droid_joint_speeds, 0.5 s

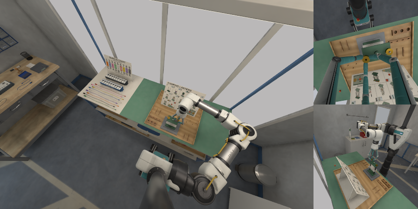R joints 91 30 -91 108 -89 89 -149, 416 -15 226, 0 0 -100, 68 73 0, 20, tips 0 -16 199, 15 9 199, -14 8 199. Torso joints 489. Base. Camera 37 21 1136, 43 20 -88, 42 -91 0

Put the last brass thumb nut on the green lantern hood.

[-0.02, 0.00, -0.01, 0.00, -0.02, -0.01, 0.00, 0.97, 0.000, 0.000, 0.000, 0.000, 0.000, 0.000, 0.000, 0.000, 0.000, 0.000, 0.000, 0.000, 0.000]
